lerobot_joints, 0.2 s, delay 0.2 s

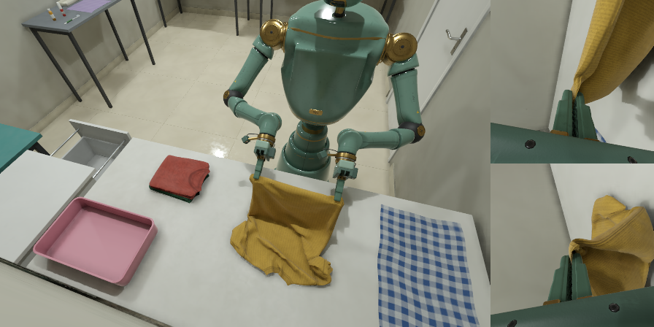R joints 41 29 -51 108 19 -81 -9, 593 -148 213, 89 2 -46, -46 1 -89, 3. L joints 43 28 -55 106 19 -84 -5, 595 140 208, 88 1 -47, -47 0 -88, 3. Torso joints 388. Base. Camera 1112 9 964, -58 -23 -78, -32 95 -3
{"right_j1.pos": 40.5, "right_j2.pos": 29.0, "right_j3.pos": -50.8, "right_j4.pos": 107.6, "right_j5.pos": 19.1, "right_j6.pos": -80.6, "right_j7.pos": -8.7, "right_grip.pos": 3, "left_j1.pos": 43.3, "left_j2.pos": 28.1, "left_j3.pos": -55.1, "left_j4.pos": 105.8, "left_j5.pos": 18.8, "left_j6.pos": -83.6, "left_j7.pos": -4.6, "left_grip.pos": 3, "t1.pos": 388.2, "forward.pos": 0.0, "left.pos": 0.0, "turn_left.pos": 0.0}

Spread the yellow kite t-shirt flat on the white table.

{"right_j1.pos": 34.2, "right_j2.pos": 30.7, "right_j3.pos": -51.6, "right_j4.pos": 111.9, "right_j5.pos": 16.9, "right_j6.pos": -82.1, "right_j7.pos": -6.2, "right_grip.pos": 1, "left_j1.pos": 37.3, "left_j2.pos": 29.6, "left_j3.pos": -55.9, "left_j4.pos": 109.8, "left_j5.pos": 16.9, "left_j6.pos": -85.5, "left_j7.pos": -2.1, "left_grip.pos": 2, "t1.pos": 388.2, "forward.pos": -0.1, "left.pos": 0.0, "turn_left.pos": 0.0}
